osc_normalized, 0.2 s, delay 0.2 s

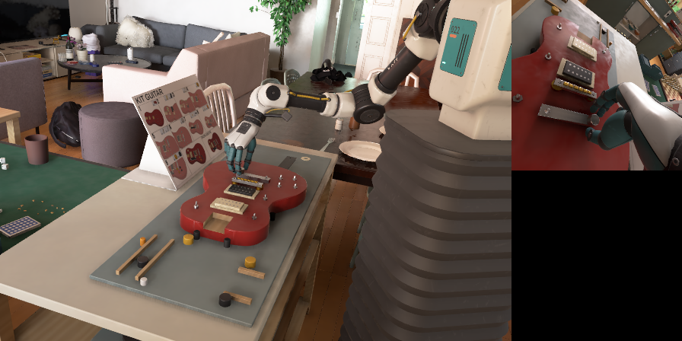R 437 -360 78, 0 -1 -100, 73 69 -1, 26, tips 15 26 124, 23 68 126, 6 68 125, -10 40 66, -21 39 59. Base. Camera 666 843 604, -20 -90 -40, -98 18 9

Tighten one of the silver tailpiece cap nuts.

[0.009, 0.000, 0.000, 0.003, -0.007, 0.579, 0.45, 0.000, 0.000, 0.000, 0.000, 0.000, 0.000, 0.000, 0.000, 0.000, 0.000, 0.000, 0.000, 0.000, 0.000, 0.000, 0.000, 0.000, 0.000]
